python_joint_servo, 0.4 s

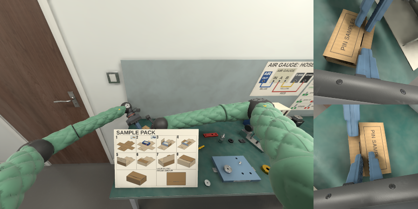R joints 81 43 -103 124 -141 58 47, 689 -39 61, 52 31 -80, 72 -67 20, 13. L joints 63 31 -73 86 -63 90 -77, 725 19 54, -61 -48 -63, -71 68 18, 0. Torso joints 670. Base. Camera 152 -14 650, 83 -13 -54, -15 -99 0
right.servo_j([1.421, 0.746, -1.806, 2.168, -2.467, 1.020, 0.813])
right.gripper.move(0.013)
left.servo_j([1.097, 0.537, -1.283, 1.494, -1.092, 1.571, -1.353])
left.gripper.move(0.000)
torso.move(0.670)
base.move(0.000, 0.000, 0.000)

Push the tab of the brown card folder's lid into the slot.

right.servo_j([1.419, 0.747, -1.806, 2.167, -2.467, 1.018, 0.813])
left.servo_j([1.096, 0.538, -1.285, 1.496, -1.097, 1.568, -1.352])
